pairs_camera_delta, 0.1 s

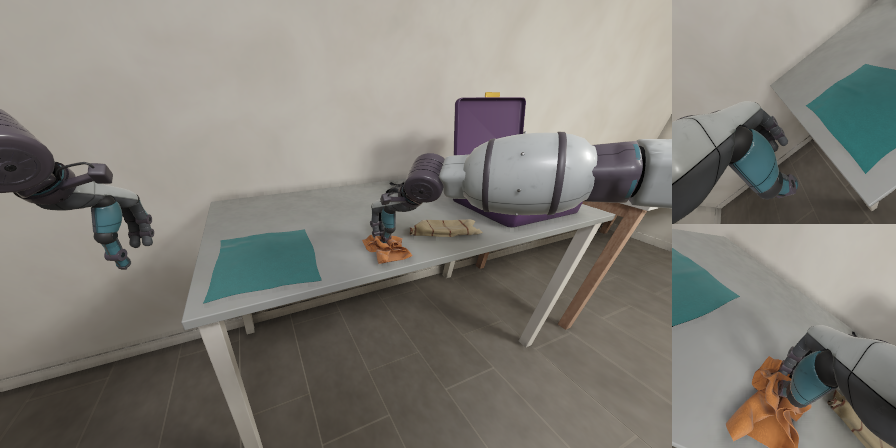R 141 44 733, -1 88 48, -33 -45 83, 0, tips 22 51 151, 30 71 154, 7 69 154. L -414 49 493, -1 88 47, 22 46 -86, 56, tips 21 -20 153, 30 -96 155, 5 -96 155. Base. Head -16 28. Camera 1208, 0 -88 -47

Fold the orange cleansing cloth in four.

R: position x=+5 y=+7 z=-11 rotation rx=+0.3 ry=-0.2 rz=+0.4 thumb thumb_x=+3 thumb_y=+19 thumb_z=-8 index index_x=-1 index_y=-14 index_z=-6 middle middle_x=+0 middle_y=-7 middle_z=-3 | L: position x=+0 y=+0 z=+0 grip=-1 thumb thumb_x=+0 thumb_y=+0 thumb_z=+0 index index_x=+0 index_y=+0 index_z=+0 middle middle_x=+0 middle_y=+0 middle_z=+0 | base forward=+0 left=+0 turn_left=+0.0
